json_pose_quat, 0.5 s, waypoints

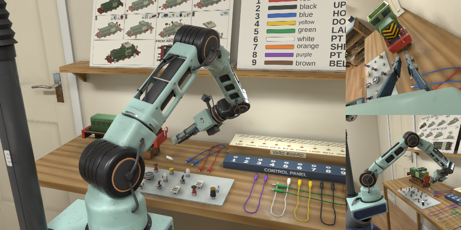R 585 68 889, 7 80 -59, 94 -26 -24, 17. Base. Camera -542 -390 1376, 88 37 -31, 37 -93 -5
{"arm": {"position": [0.585, 0.068, 0.889], "rotation": [0.351, -0.741, -0.496, -0.285], "gripper": 0.017}, "base": [0.000, 0.000, 0.000]}

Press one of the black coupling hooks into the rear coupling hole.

{"arm": {"position": [0.529, 0.041, 0.887], "rotation": [0.251, -0.895, -0.354, -0.102]}, "base": [0.000, 0.000, 0.001]}
